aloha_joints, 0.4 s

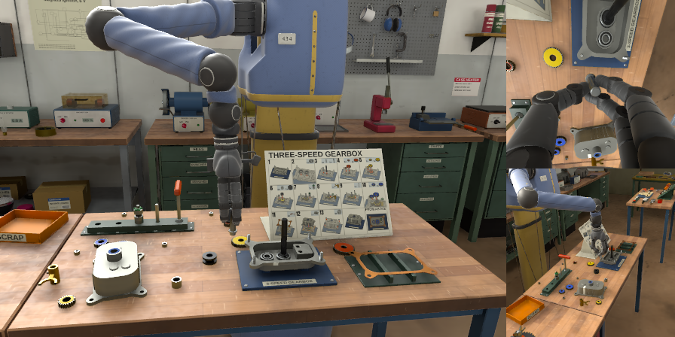R joints 81 46 -98 100 -72 -11 139, 770 -269 136, 9 5 -99, 99 7 10, 0, tips 0 -11 176, 15 16 178, -15 0 174. Torso joints 916. Base. Camera 1659 -272 552, -95 6 -31, 6 100 2
[1.421, 0.805, -1.709, 1.750, -1.248, -0.193, 2.418, 0.00, 0.000, -0.011, 0.176, 0.015, 0.016, 0.178, -0.015, 0.000, 0.174, 0.916, 0.000, 0.000, 0.000]

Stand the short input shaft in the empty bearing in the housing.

[1.411, 0.664, -1.714, 1.653, -1.238, -0.199, 2.462, 0.00, 0.000, 0.003, 0.169, 0.015, -0.002, 0.170, -0.015, -0.005, 0.172, 0.914, 0.000, 0.000, 0.000]
